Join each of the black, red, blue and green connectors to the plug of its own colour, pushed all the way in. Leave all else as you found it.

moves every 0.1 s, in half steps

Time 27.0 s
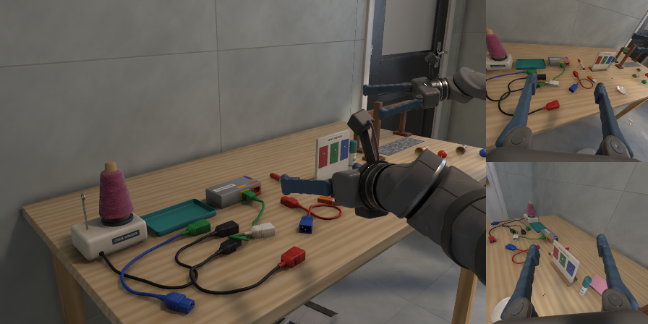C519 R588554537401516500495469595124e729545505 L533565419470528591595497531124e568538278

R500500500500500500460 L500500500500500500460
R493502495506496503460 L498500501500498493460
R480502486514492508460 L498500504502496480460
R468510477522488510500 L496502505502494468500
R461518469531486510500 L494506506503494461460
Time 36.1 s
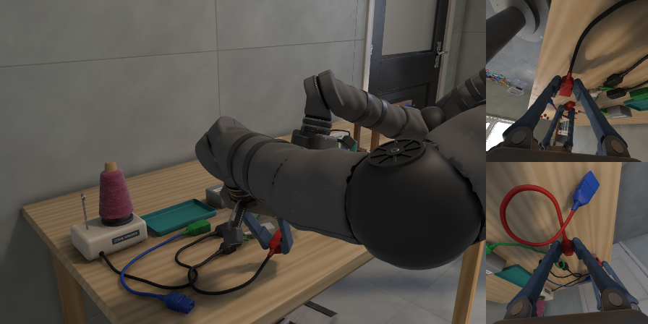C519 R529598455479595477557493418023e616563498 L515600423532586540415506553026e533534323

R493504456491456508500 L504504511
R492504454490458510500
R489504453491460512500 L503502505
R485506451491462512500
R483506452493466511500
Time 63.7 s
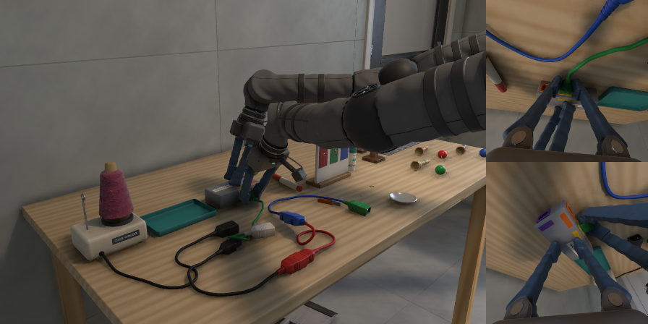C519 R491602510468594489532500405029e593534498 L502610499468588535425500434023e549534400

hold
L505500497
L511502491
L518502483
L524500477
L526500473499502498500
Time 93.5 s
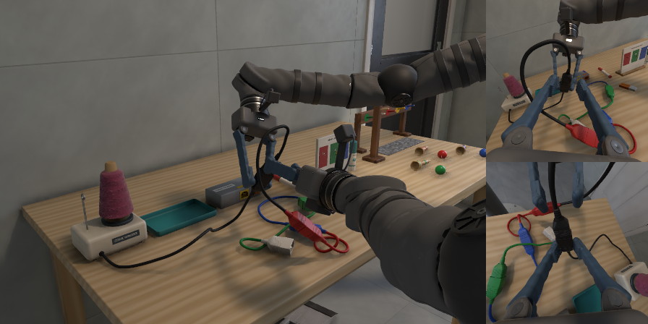C519 R506582451501575434418463456025e589536488 L518568439456510589584540537043e543536303

R493504495523476524500 L540510458493504492500
R489506493524474525500 L545518467491506489500
R486508492524472525500 L548524472489506485500
R482512489524470525500 L554530473488506484500
R480514489524470525500 L555534475487506482500
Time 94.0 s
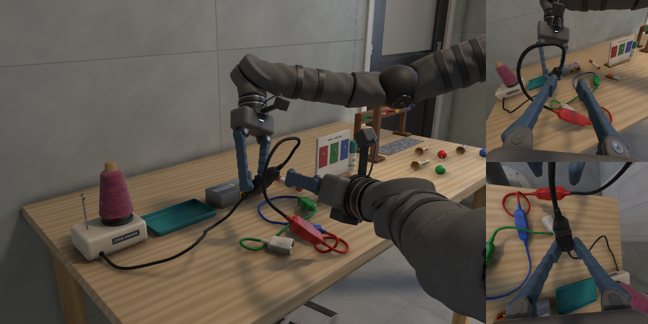C519 R504584449498586449437459434025e588536486 L529572432461520590589534531043e546533295

R477516488523470528500 L555538475486506480500
R475518489523468528500 L550542475483506480500
R472524491522468526500 L543542475483504480500
R469526490521468527500 L533540476483504480500
R468528493521468527500 L522534478482504481500
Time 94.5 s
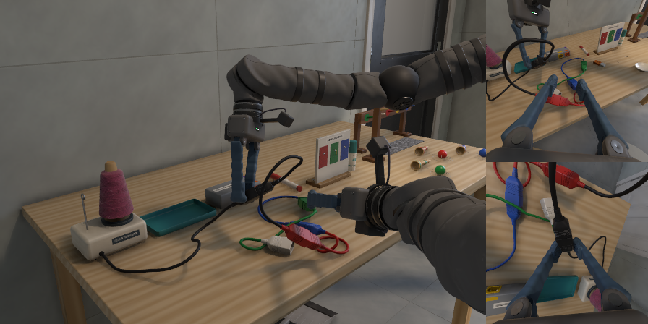C519 R498588447491592462463462415025e586536481 L538581427468535588594524525043e547529292

R470530497521468527500 L509530479480502482500
R470532501520468526500 L498522480480502482500
R471534505520468526500 L488518479480500482500
R472536512521468527500 L480510482479500484500
R474538515519466528500 L473504481478498485500
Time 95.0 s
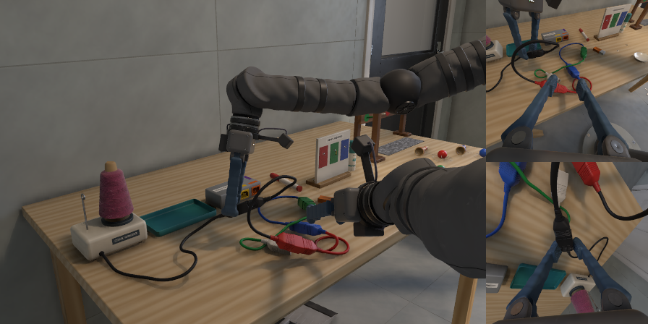C519 R492596447481594473492471405025e586538478 L536585423474551582596515522043e544521293

R476538519519466528500 L469498483476498486500
R479538524518466527500 L468496481477496488500
R483536526518468527500 L469492483476496491500e473430525
R487536529516468528500 L472492484477494492500e473432529
R491536528516468528500 L476490486475492493500e474436531
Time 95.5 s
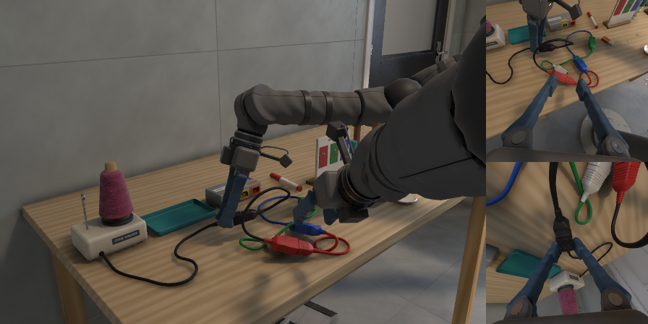C519 R488604453469593479520485403025e590543481 L530584419476566571597512523043e539507296

R491534528515470526500 L481492488476492495500e477446532
R494530522514474524500 L487492489476492498500
R497526518512478521500 L490496490477490500500
R499522514509482516500 L493498492478490501500
R499520510506486510518 L496502493479490503500
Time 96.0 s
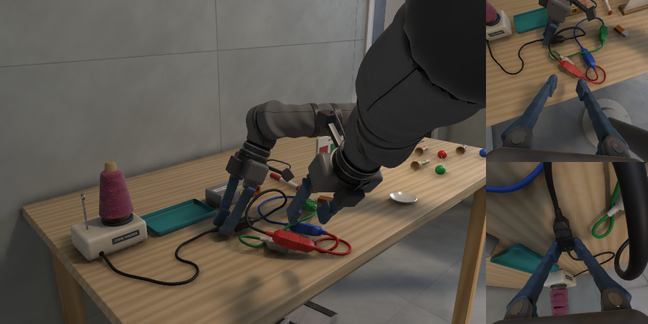C519 R487610457459589481539498408025e595549486 L528582417472577558595515527043e534498303

R500514504506492506500 L497504495478490506500
R501506502 L499504498478490506500
R504484502501498502500 L499502498481488507500
R507464505 L499500498482488508500
R505436504 L499500498483490510500
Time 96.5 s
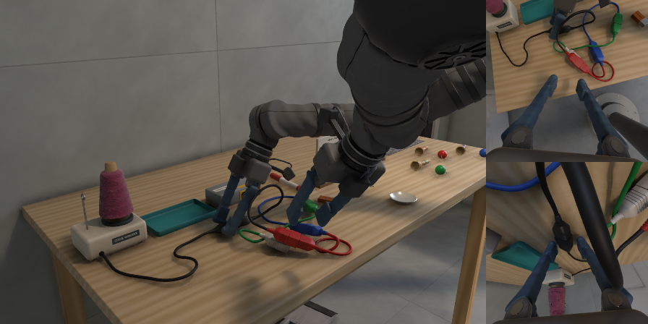C519 R487608458457588481541500409043e597550487 L527583416464582544592523532043e530494314

R499414503 L499500498484492509500
R494398501 L498500497484492509500
R494392501 L498500497486492508500
R492398502 L499500498491494508500
R493410500
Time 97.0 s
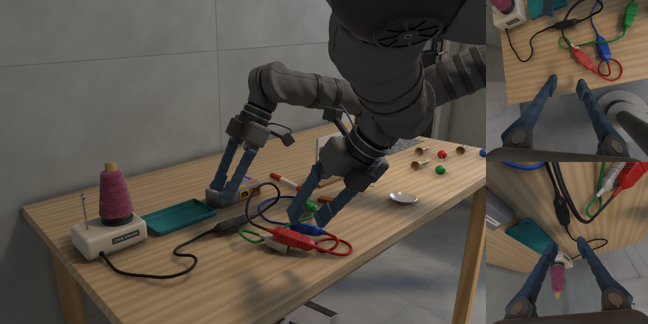C519 R486586458457588481541500409043e594544491 L527583416457584534589532534043e527491324

R495440499 L500500500497498502500
hold
R500492500
hold
hold
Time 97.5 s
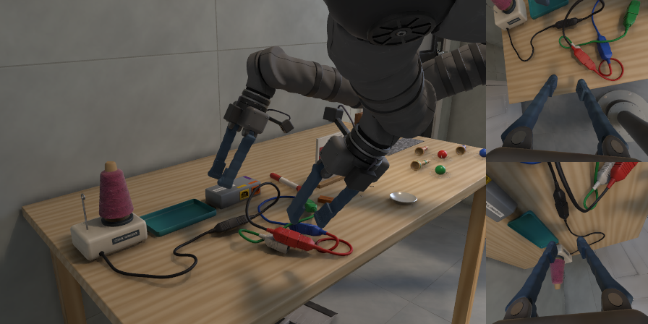C519 R486581458458588481541500409043e593540492 L527583416456584533588533534043e526491326

hold
hold
hold
hold
hold
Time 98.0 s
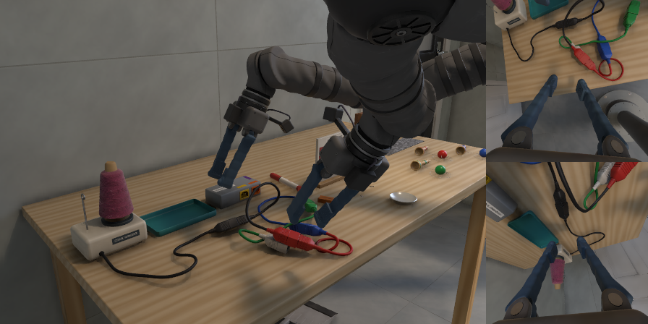C519 R486581458458588481541500409043e593540492 L527583416456584533588533534043e526491326

done
